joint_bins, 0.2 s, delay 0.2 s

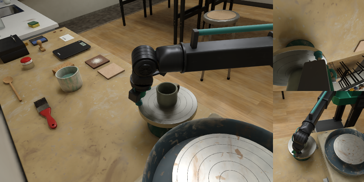R joints -54 93 195 228 -11 -83 -49, 634 732 107, 25 3 -97, 94 23 25, 40. Torso joints 629. Camera 231 1005 560, 64 -43 -63, -63 -77 -11

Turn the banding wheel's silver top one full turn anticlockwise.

123 128 121 120 134 132 149 255 128
